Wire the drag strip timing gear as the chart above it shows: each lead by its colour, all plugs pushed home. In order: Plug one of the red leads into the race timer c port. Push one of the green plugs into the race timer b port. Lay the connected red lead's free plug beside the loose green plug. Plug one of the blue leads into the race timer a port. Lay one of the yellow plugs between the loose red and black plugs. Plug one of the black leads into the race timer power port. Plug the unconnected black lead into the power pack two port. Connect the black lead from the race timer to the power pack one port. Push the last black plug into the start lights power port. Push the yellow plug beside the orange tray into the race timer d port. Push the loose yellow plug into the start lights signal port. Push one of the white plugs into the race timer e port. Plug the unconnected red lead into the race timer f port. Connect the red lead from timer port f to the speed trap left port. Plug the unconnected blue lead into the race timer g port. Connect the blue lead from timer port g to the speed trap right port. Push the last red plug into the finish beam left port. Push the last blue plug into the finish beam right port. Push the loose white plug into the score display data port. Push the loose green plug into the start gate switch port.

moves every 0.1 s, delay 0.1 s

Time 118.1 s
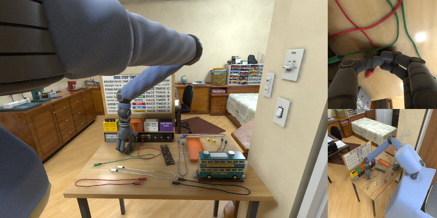C519 R436637458494600503459500409000t500492659i515505660m485504661e523491415

R509501494t500503497i500500499m500498497
Rt500494499i500509500m500508499
Rt500488500i500514500m500515499
Rt500486501i500514501m500516500
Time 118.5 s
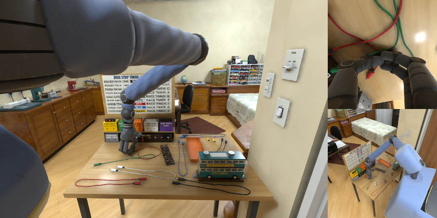C519 R441637456494600503457500410000t500491658i515506659m485505660e527491413

R499498499t500491501m500510501
Rm500504500
Rm500501500
Rt500499500
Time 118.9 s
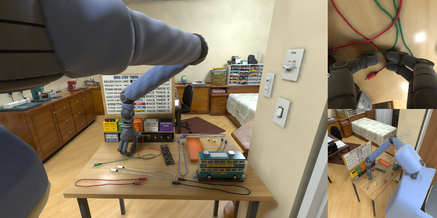C519 R441637456494600503457500410019t500479659i515520660m485520660e527491413

hold
hold
hold
R499489500t500499500i500501500m500501500
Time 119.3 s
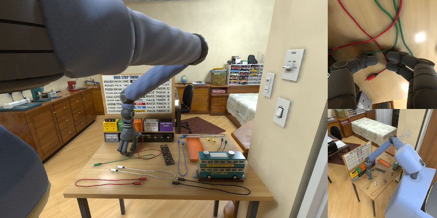C519 R441637456494600503457500410020t500478659i515520660m485520660e527491413

R498479500500502501500t500500499i500499500m500499500
R495470503501508503500t500503499i500498499m500498499
R493468506502516504500t500503500i500497500m500497500e513491491
R490473509504522506500t500502499i500498499m500498499e514496490
